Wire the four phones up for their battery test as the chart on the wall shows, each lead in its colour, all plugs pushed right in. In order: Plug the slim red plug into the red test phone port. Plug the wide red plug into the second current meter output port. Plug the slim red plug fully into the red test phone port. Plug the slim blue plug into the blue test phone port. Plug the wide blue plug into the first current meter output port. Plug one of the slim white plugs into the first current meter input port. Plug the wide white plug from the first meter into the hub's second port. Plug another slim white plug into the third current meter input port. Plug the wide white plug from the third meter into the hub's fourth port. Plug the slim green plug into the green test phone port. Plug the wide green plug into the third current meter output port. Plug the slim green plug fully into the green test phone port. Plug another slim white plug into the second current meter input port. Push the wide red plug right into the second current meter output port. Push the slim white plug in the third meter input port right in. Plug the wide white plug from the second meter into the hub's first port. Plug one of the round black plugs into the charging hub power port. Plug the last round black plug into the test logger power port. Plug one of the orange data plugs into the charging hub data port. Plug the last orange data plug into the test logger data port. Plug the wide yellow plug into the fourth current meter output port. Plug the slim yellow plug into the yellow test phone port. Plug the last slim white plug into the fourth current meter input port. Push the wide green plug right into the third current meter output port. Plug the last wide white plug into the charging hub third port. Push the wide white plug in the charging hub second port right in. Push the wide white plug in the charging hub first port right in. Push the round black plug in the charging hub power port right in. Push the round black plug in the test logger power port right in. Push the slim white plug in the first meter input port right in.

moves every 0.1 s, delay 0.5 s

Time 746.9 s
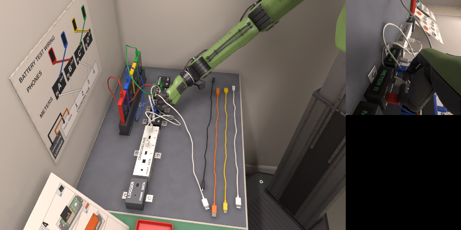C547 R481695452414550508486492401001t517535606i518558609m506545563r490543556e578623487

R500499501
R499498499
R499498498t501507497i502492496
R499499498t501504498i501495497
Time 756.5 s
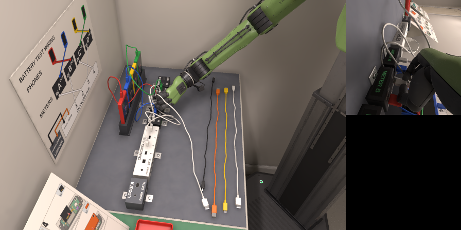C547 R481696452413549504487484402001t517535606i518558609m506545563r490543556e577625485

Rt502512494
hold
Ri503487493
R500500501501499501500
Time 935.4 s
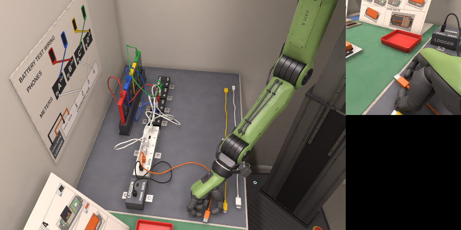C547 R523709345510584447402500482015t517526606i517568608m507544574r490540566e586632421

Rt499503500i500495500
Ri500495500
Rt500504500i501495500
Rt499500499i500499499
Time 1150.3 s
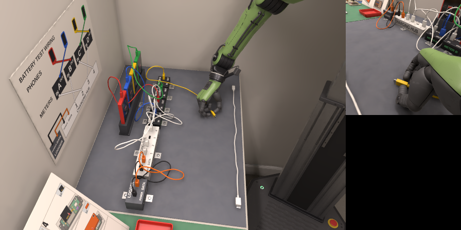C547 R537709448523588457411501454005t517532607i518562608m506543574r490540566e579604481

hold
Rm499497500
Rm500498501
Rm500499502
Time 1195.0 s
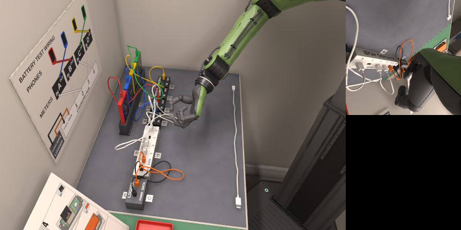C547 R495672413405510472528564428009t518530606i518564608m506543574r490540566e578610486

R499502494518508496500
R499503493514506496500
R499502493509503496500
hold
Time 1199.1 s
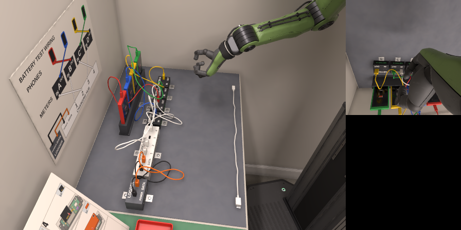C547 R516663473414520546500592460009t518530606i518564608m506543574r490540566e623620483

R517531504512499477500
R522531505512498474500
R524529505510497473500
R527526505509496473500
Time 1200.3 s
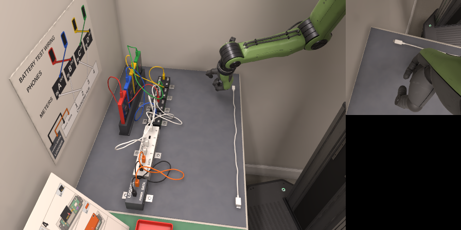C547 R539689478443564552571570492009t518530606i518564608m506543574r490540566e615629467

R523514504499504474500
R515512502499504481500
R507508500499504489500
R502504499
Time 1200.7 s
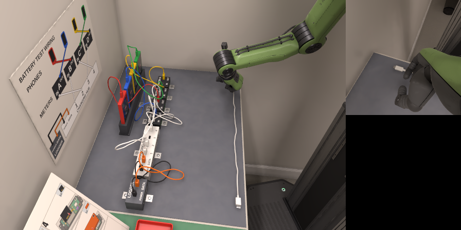C547 R553696482473581552594534496009t518530606i518564608m506543574r490540566e610630464

hold
R500500499
hold
R500501500500500500500
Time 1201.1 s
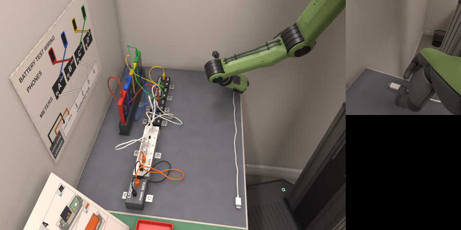C547 R563702483503586551600502491009t518530606i518564608m506543574r490540566e600631460

R500502502
R500503503
R501503504
R501503504
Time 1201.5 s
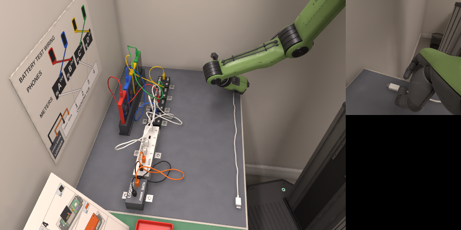C547 R563702483505586551600500490009t518530606i518564608m506543574r490540566e598631459

R501504504
R500504504
R501504504
R501503504
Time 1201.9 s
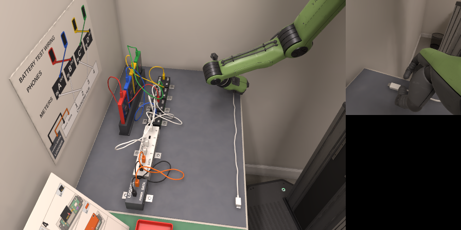C547 R563703484505586551600500490009t518530606i518564608m506543574r490540566e598631459

R501504503
R501505502500501500500
R500506500
R500506499
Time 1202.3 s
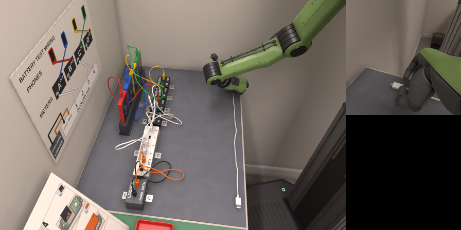C547 R564705485505586551600500490009t518530606i518564608m506543574r490540566e597630459

R499505499
R500505500
R500505500500500500500
R500504499
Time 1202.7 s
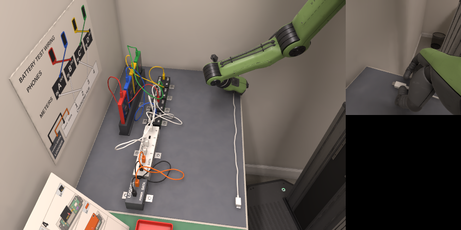C547 R564707487506586552599500490009t518530606i518564608m506543574r490540566e596630459

R500503499500500500500
R500500500
Ri499500500
hold
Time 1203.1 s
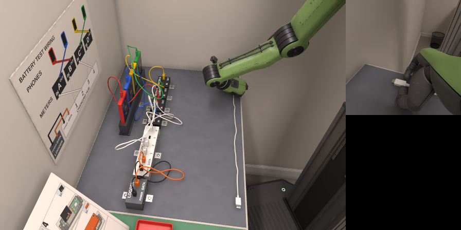C547 R564709487506586551599500489009t518530606i518564608m506543574r490540566e594630458

hold
Ri500499500
hold
Rt500501500
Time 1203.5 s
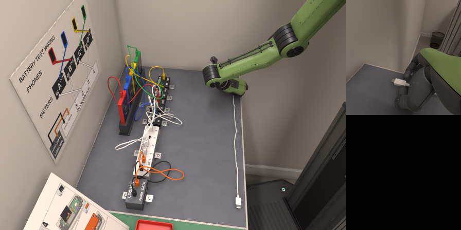C547 R564709487506586551599500489009t518530606i518564608m506543574r490540566e594630458

Rt500505500i501495500
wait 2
Ri500495500
Rt500497500i500499500
Rt500501499i500497498m500500499r500500499
Rt500505497i501495496m500500497r500500497
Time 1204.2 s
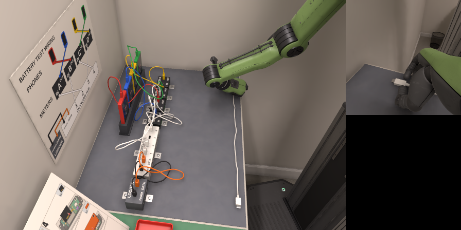C547 R564709487506586551599500489007t518531606i518563608m506543574r490540566e594630458

Rt500505497i501495497
Rt500502499i501496499m500500497r500500497
Rm500500497r500500497
Rm500500497
Rt500502499m500500497r500500497
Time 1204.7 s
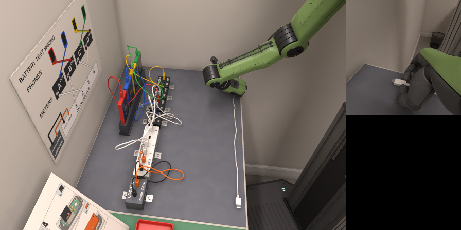C547 R564709487506586551599500489003t518532606i518558608m506543574r490540566e594630458

hold
Rm500500497r500501498
hold
hold
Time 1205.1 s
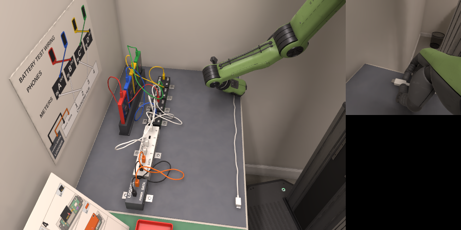C547 R564709487506586551599500489001t518534606i519558607m506543570r490540562e594630458

R499496500500500501500m500501499r500501499
R498491500501499503500
R494485499504499509500
R490481498506501516500
R487481497507504522500
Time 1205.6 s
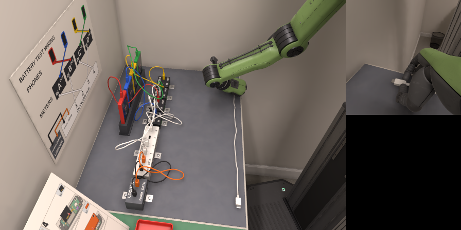C547 R564709487506586551599500489001t518534606i519558608m506543565r490541558e594630458

R486483498508507524500t500503499i500496498m500500499r500501499
R486485501508509525500t500502499
R486485505507510525500
R487482509507511525500
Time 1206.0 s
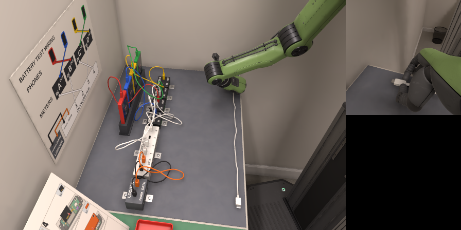C547 R562705486498584554599510490002t518534606i519558608m506544565r490542558e598630460

R489478512507512525500
R492471515507511525500
R494464518507510525500
R496464516506508521500
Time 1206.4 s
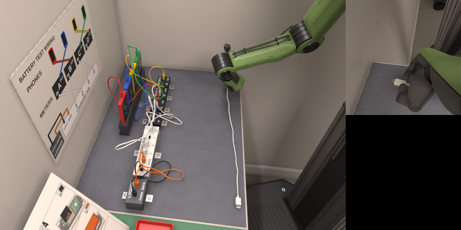C547 R555697486476572565588545483002t518534606i518558608m506544564r490543557e608630464

R498471512504505515500t500503499
R500482507503502508500t500504498i501495497
R500492503t500505498i501494497
Rt500502499i501496498m500501499r500500499
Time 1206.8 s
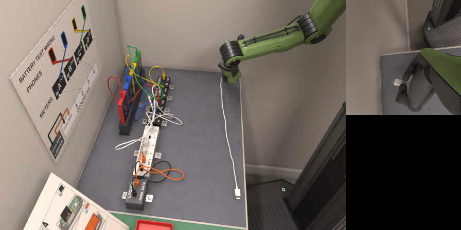C547 R550685493464553577561575476002t518534606i518558608m506544564r490543557e616626472

hold
Rm500500501r500500501
B501500502
B504500512
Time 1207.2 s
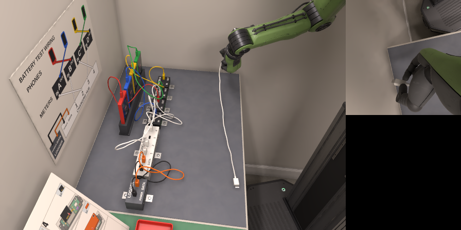C547 R549675497460542582545587477002t518534606i518558608m506544564r490543557e621620482

B509500529
R498500499500500500500 B515501547
B520501559
R497500498 B522501564
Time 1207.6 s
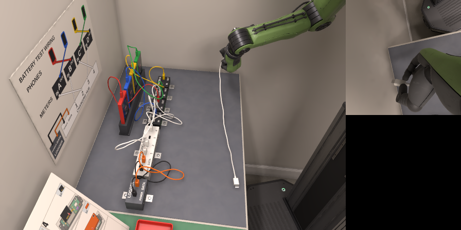C547 R549674497460542582545587477002t518534606i519558608m506545564r490543557e621620482

B521501564
B519501558
B515501546
B509500529
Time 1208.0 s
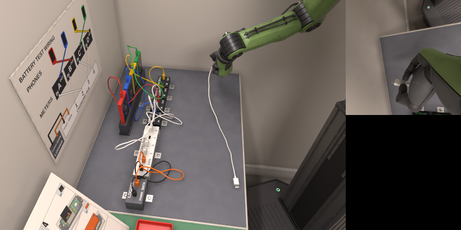C547 R535674487452542577546587482002t518534606i519558608m506545564r490543557e611620480

B504500512
R502500502
hold
hold
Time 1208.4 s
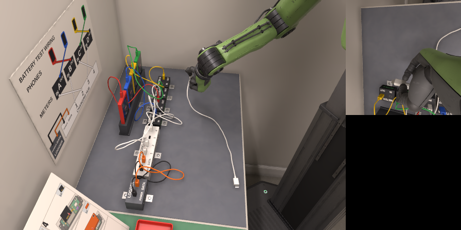C547 R511674464439542567549587491002t518534606i519558608m506545564r490543557e587620471

hold
hold
R500503500
R501509500e500509500
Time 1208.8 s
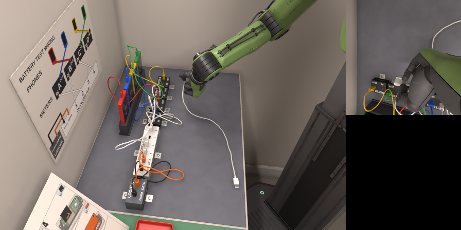C547 R508674460437542565549587493002t518534606i519558608m506545564r490543557e580620468

R501518500e500518500
R500524500e500523499
R499526499e500523499
R500524499e500523499
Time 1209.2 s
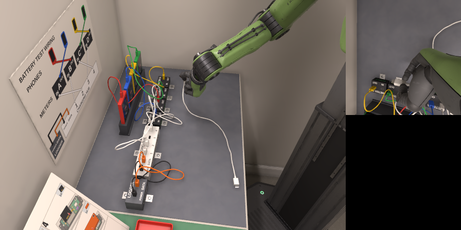C547 R508674460437542565549587493002t518534606i519558608m506545564r490543557e581620468

R501519499e500522501
R501510500e499514501
hold
hold
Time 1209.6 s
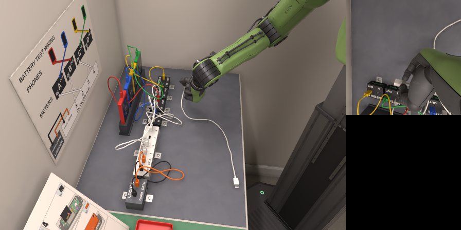C547 R508683460437542565550587492002t518534606i519558608m506545564r490543557e581626468

hold
hold
R500499499
R500496499e500496500
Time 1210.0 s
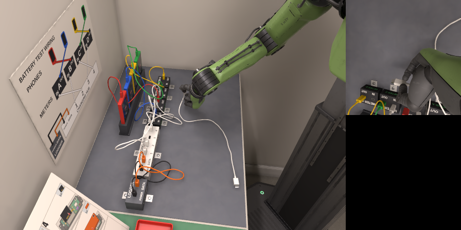C547 R508689460437542565549587493002t518534606i519558608m506545564r490543557e581635468

R500491500e500491500
R500489500e500489500
R500493500e500493500
hold
hold
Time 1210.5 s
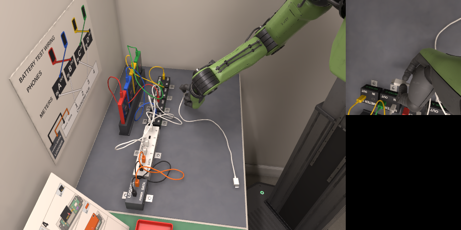C547 R508689460437542565549587493002t518534606i519558608m506545564r490543557e581635468

R499498499498503504500
R497495498496505509500
R496493497493508513500
R495493497490509516500
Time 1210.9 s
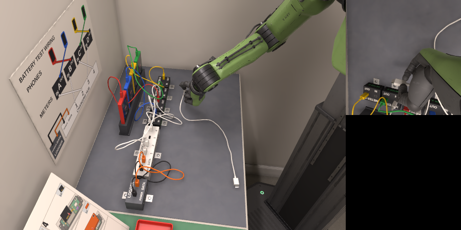C547 R508686460437542565549587493002t518534606i519558608m506545564r490543557e581631468

R494492496488509518500
R493492496487509518500
R492493496486507517500
R492495495484505516500
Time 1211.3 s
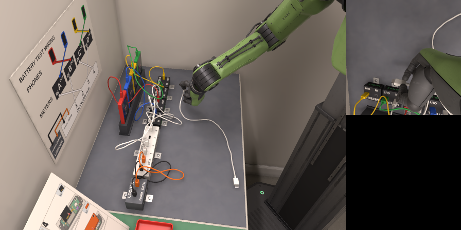C547 R507685459437540566544589488002t518534606i519558608m506545564r490543557e581631469

R493498494482504515500
R492500493481502513500
R491502492481500511500t500504499i500495498
R492504492481499509500
